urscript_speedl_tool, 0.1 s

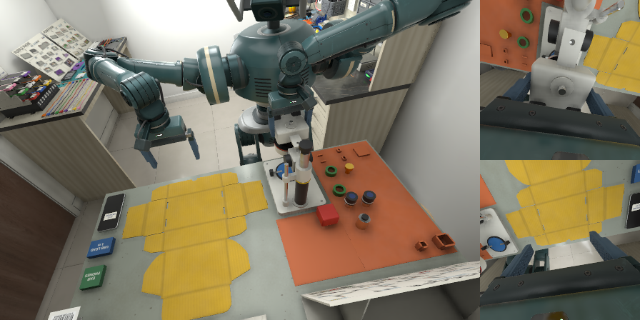R -239 421 423, 0 100 0, -99 0 -15, 110. L 88 443 526, 0 100 -1, -99 0 -16, 94. Base. Camera 667, -10 73 68, 99 14 0

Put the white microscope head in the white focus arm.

speedl(in_tool([0.000, 0.000, 0.000, 0.00, 0.00, 0.00]), a=5) # right
rq_move(0) # right
speedl(in_tool([0.004, 0.000, 0.053, 0.00, 0.00, 0.00]), a=5) # left
rq_move(61) # left
set_base([0.000, 0.000, 0.00])
